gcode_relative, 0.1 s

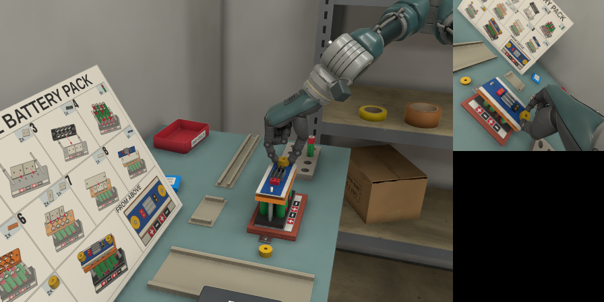R 454 -148 103, -1 -2 -100, 97 23 -1, 7, tips 16 31 124, 16 62 125, 6 44 69, -9 40 61, -21 40 55. Base. Camera 289 666 517, 30 -85 -44, -94 -33 0

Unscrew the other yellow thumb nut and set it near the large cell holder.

G91 G1 X-0.8 Y0.1 Z0.1 A0.0 B0.2 C8.5 S0.0
M100 (middle) 0.0 0.0 -1.0
M100 (ring) -0.1 0.4 -1.6
M100 (little) -0.1 0.6 -1.0
